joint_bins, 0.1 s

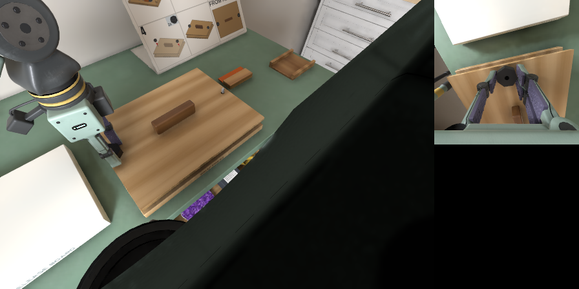R joints -70 112 61 132 54 95 -147, 517 -28 76, 0 0 -100, 97 -22 0, 37. Torso joints 581. Base. Head -41 56. Camera 209 -47 419, 42 -37 -83, -66 -75 0

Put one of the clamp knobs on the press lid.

133 120 125 128 131 136 162 63 128 128 128 128 128 128
